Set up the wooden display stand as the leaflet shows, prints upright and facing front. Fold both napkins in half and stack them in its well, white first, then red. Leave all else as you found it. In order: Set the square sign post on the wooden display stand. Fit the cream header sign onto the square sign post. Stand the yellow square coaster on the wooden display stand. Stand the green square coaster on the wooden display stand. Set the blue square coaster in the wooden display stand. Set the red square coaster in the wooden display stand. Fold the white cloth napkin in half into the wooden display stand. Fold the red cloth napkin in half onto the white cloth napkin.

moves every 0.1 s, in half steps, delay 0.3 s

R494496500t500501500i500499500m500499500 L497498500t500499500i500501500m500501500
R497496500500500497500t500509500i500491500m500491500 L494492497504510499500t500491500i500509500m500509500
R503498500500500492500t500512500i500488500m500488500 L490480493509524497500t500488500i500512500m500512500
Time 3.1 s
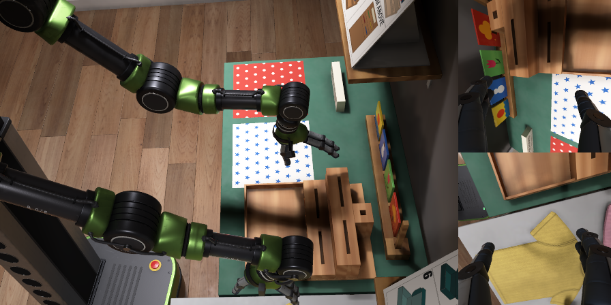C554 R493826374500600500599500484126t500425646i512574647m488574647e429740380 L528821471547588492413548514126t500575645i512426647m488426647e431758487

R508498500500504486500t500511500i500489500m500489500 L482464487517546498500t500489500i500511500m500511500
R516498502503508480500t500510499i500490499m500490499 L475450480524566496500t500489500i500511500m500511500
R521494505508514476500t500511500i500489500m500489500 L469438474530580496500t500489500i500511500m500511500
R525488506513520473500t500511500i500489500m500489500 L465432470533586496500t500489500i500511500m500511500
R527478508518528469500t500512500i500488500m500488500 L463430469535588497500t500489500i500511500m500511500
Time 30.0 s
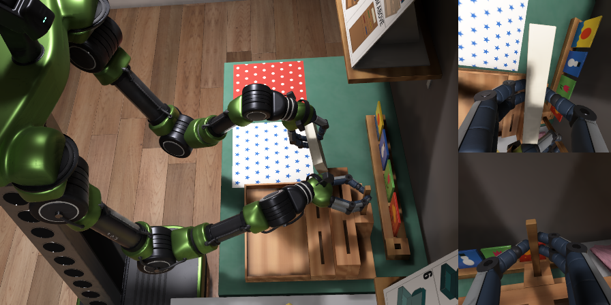C554 R558813432597521492492499400008t500486645i512511646m488511646e421827407 L530808477535593504593464510021t500519645i512481646m488481646e434821495

Rt500509497i500492497m500491496
Rt500499500i500499500m500499500
Rt500499500i500501500m500501500
Rt500498500i500503500m500503500
Rt500497500i500504500m500504500
Rt500492500i500510500m500510500
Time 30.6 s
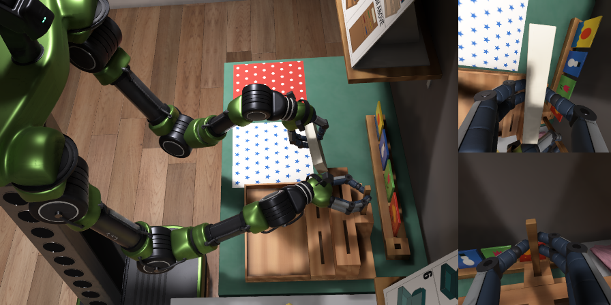C554 R558813432597521492492499400011t500484645i512512647m488512647e421828407 L530808477535593504593464510021t500519645i512481646m488481646e434821495

Rt500487500i500514500m500514500
Rt500490500
hold
hold
hold
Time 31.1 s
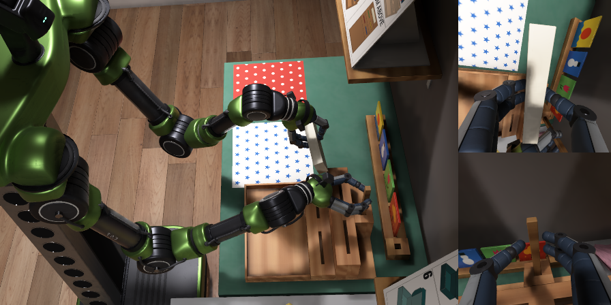C554 R558814432597522492492499400035t500473645i512525647m488525647e421828407 L530808477535593504593464510021t500519645i512481646m488481646e434821495

hold
R487498501
R467498501
R442494497500498500500 L503494492499500501500
R418488487501492499500 L513486476498500504500
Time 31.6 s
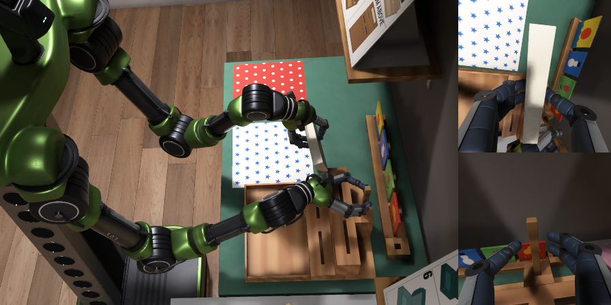C554 R558813432597522492492499400040t500471645i512528647m488528647e421828407 L530808477535593504593464510021t500519645i512481646m488481646e434821495

R409474468502484496500 L528474451498502510500
R408458444502472493500 L541460425500504514500
R413442426502462490500 L552448404500506520500
R417432416503454489500 L558442392498506521500
R421428415503454489500 L561438390498508521500
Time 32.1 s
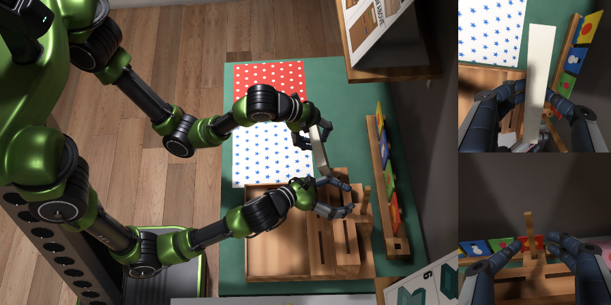C554 R544810428598520499500500400040t500471645i512528647m488528647e409831404 L533805471531595503595469510021t500519645i512481646m488481646e440816491

R427430421503456489500 L562436391497508523500
R438440432502462490500 L565438394497508523500
R452454449500470492500 L566444398497508523500
R465466464500480494500 L567456411497508520500
R478478477502486496500 L564470428497508517500
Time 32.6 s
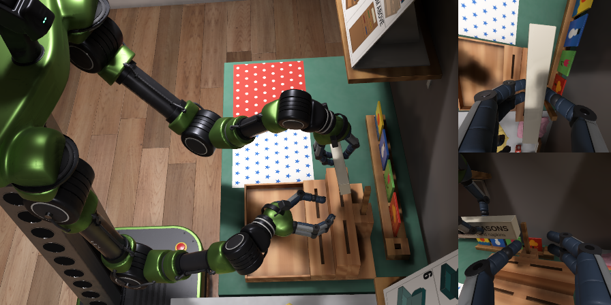C554 R527797412594513531531501405040t500471645i512528647m488528647e407832398 L547793446514599501599486504021t500519645i512481646m488481646e458794478

R485484484 L555486450497506511500
R489490491500494497500 L545498468497504508500
R493492496 L531506484
L519510493
L507510499
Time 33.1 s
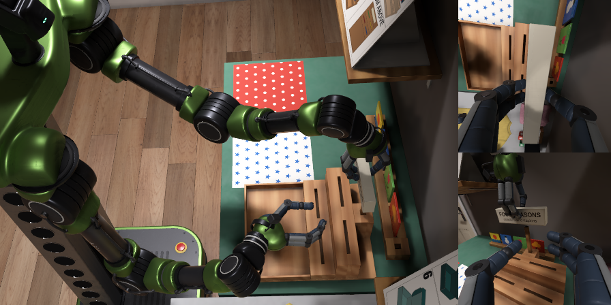C554 R523793407592511539539500408040t500471645i512528647m488528647e409831395 L558789433503600500600497500021t500519645i512481646m488481646e469768470

L501510501
L497506503
hold
hold
hold
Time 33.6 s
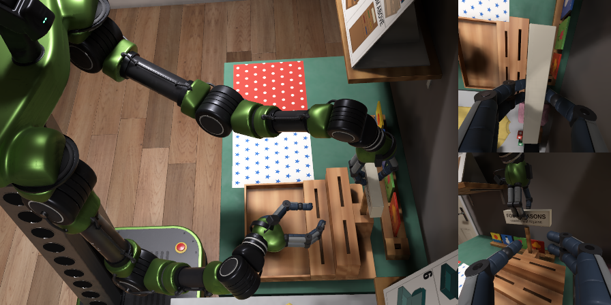C554 R523793407591510540540500408040t500471645i512528647m488528647e409831394 L561791432502600499600498500021t500519645i512481646m488481646e470765470

hold
hold
R497498503
R497498506 L497496506
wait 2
L497498503
hold
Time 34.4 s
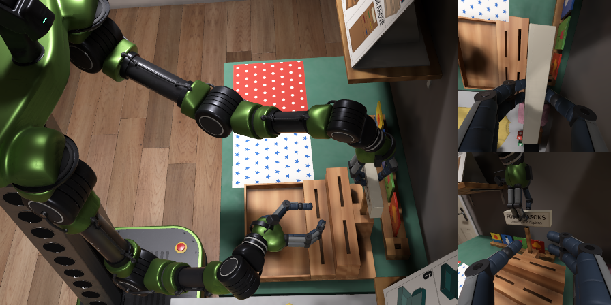C554 R523793407591510539540500408040t500471645i512528647m488528647e409831394 L561791432502600499600498500021t500519645i512481646m488481646e470766470

hold
L494504503500502500500
L491512503501504499500
L491520503
L494522503
L497526503
L497530503
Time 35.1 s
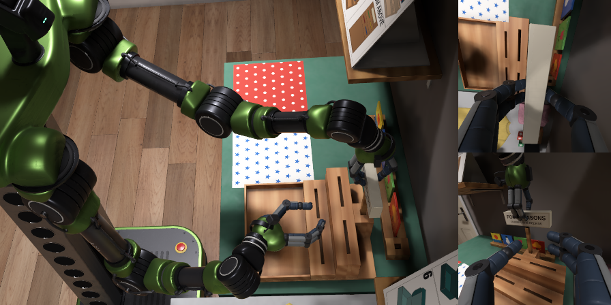C554 R523793407591510539540500408040t500471645i512528647m488528647e409831394 L560792432503600500600497499021t500519645i512481646m488481646e469768471

L497534503
L497534503
L497524503
hold
hold
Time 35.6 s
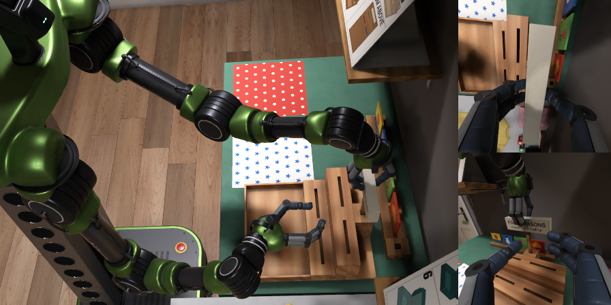C554 R523793407591510539540500408040t500471645i512528647m488528647e409831394 L560799432503600500600497498021t500519645i512481646m488481646e468771471

R499498501 L497502503
hold
hold
R497504506488492487500 Lt500491497i500509497m500509497
R497510511475484474500 L497500503t500499500i500501500m500501500
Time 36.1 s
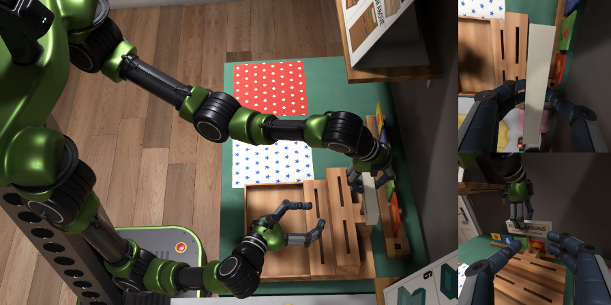C554 R523792407591510539540500408040t500471645i512528647m488528647e409831394 L560801432503600500600497498021t500519645i512481646m488481646e468772471

R495514518460472455500 L497484503t500501500i500499500m500499500
R495516524448464442500 L493464501t500502500i500497500m500497500
R494516525442458434500 L477444502t500503500i500496500m500496500
R492512527439456431500 L453436503t500508500i500492500m500492500
R491510528438456429500 L416454511497500500500t500508500i500492500m500492500
R489508529438454429500 L391478524494500497500
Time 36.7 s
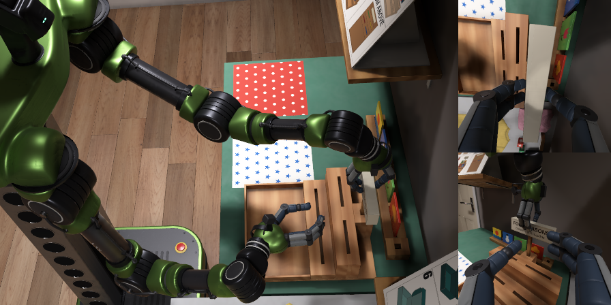C554 R523795410585499552549469419040t500471645i512528647m488528647e413830393 L560798432503600500600497498026t500522645i512479646m488479646e468771471

R492508530438454429500 L386506554487498495500t500503500
R494506528438454429500 L393526582479498492500
R495508527437454431500 L410540608472498491500
R497508528435454432500 L419546621469498491500
R497508525435452432500 L426548626468498489500
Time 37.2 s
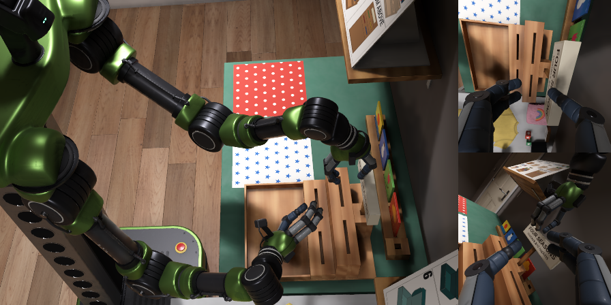C554 R521797416561490579540418459040t500471645i512528647m488528647e422826390 L543792437506600495600494499042t500530645i512471646m488471646e459790475

R498508524435452432500 L428550627468498489500
R498510524434452433500 L429550626466498488500
R498510524434452433500 L432548623466498488500
R498512524435452435500 L441540606472498491500
R498512524436452433500 L454530582479498492500
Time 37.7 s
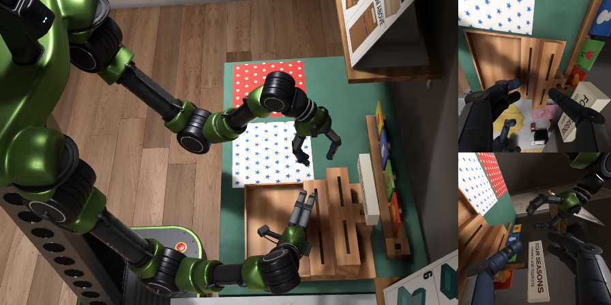C554 R520799421530508595499400509040t500471645i512528647m488528647e433821390 L528801460514596474599487502043t500531645i512470646m488470646e444814496

R498516521436450433500 L471518550487498495500
R498516521436450433500
R497516520435450435500
R495516521436448436500
R494516522436448436500
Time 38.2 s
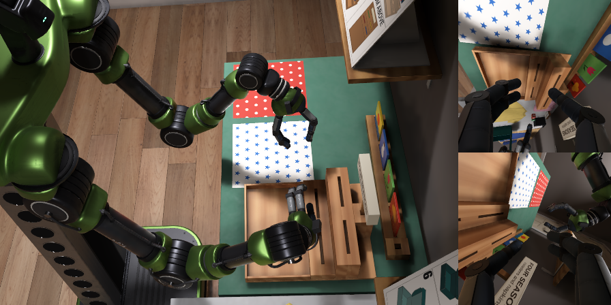C554 R520803426510542590448425541040t500471645i512528647m488528647e438819394 L519808478520589459598481507043t500531645i512470646m488470646e431824507

R491514522438448435500
R490510524438448435500
R488508522439448436500
R488504520446454444500
R488502517456464454500
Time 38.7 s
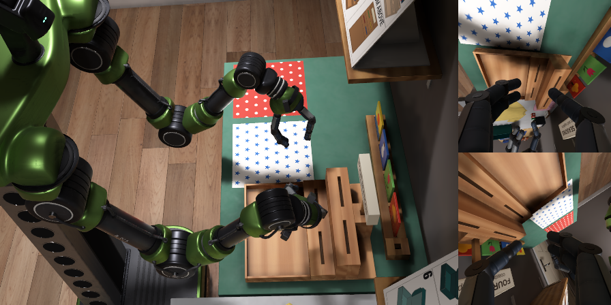C554 R519807430508575566410477537040t500471645i512528647m488528647e435821402 L518808478520589458598481507043t500531645i512470646m488470646e430824507

R491498511471476470500
hold
hold
hold
hold
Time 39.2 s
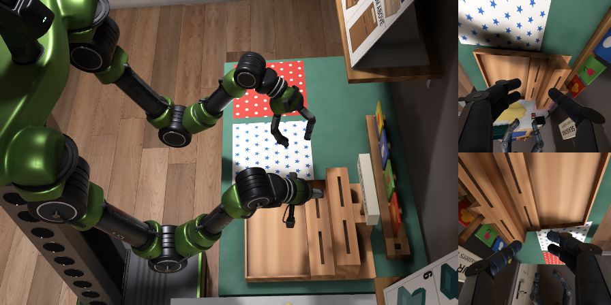C554 R518809433520588542402517511040t500471645i512528647m488528647e429824406 L518808478520589458598481507043t500531645i512470646m488470646e431824507

hold
hold
R499500499 L497500500
R497500497 L499502499
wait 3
B501501500
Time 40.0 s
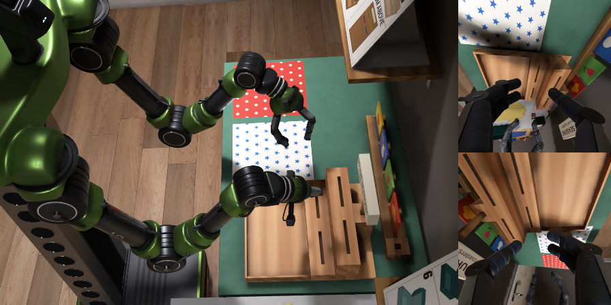C554 R518809432521589541402518510040t500471645i512528647m488528647e429824406 L519809478520589458598481507043t500531645i512470646m488470646e430824507

B505507499
B514518498
L501500504 B523531497
B530540497
B534545496
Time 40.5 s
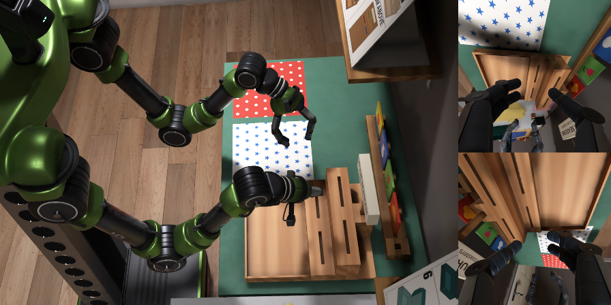C554 R519808434521588542402519511040t500471645i512528647m488528647e431824409 L520808479520589459598481506043t500531645i512470646m488470646e433824510

B533544496
B528538496
B520527497
B511514499
hold
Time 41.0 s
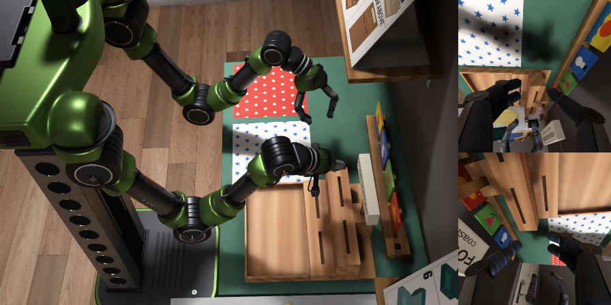C554 R537809455521589541402518512040t500471645i512528647m488528647e447824429 L539809501519589458598482505043t500531645i512470646m488470646e450824531

hold
R497498497
hold
hold
hold
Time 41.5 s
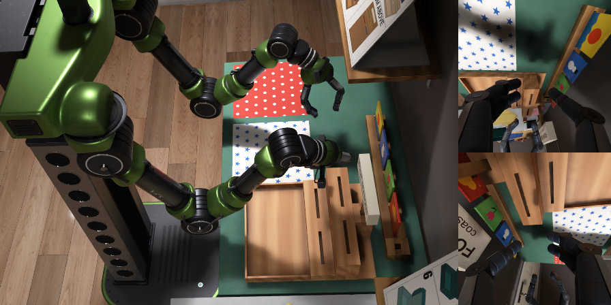C554 R539808457522589541402519512040t500471645i512528647m488528647e450824433 L540808502519589458598481505043t500531645i512470646m488470646e453824534

hold
hold
hold
hold
hold
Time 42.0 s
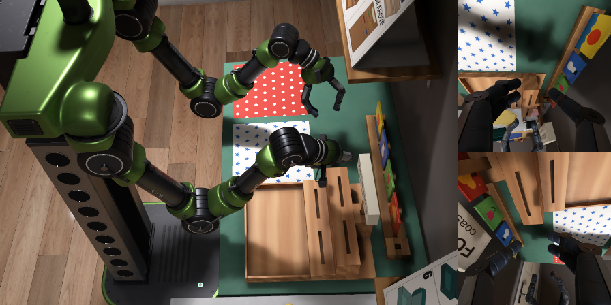C554 R539809458522589541402518512040t500471645i512528647m488528647e450824433 L541809503519589458598481505043t500531645i512470646m488470646e453824534

R499506523500500497500t500504500i500495500m500495500 L488498511500498500500
R502514545 L475498523500494500500
R509528582500500492500t500504500 L458498540500490500500
R520536608500500489500t500505499i500496499m500496499 L446498551500488500500
R538542624499502487500t500502500i500499500m500499500 L448498553499488499500
R552540627500502486500 L455500543500490500500
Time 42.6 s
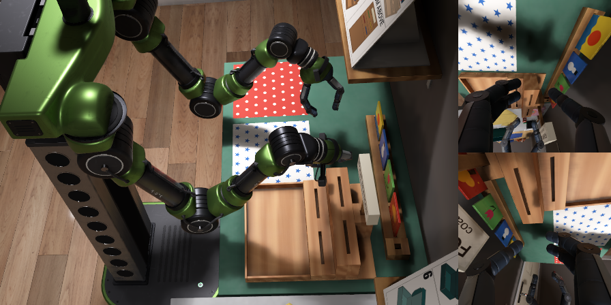C554 R540810462523588541403519512033t500474645i512524647m488524647e448825435 L539809505520589459598481507043t500531645i512470646m488470646e451825535

R568538623500502486500t500499501 L471500528
R581538616499502487500
R591536610499502490500
R598532600
R597526587
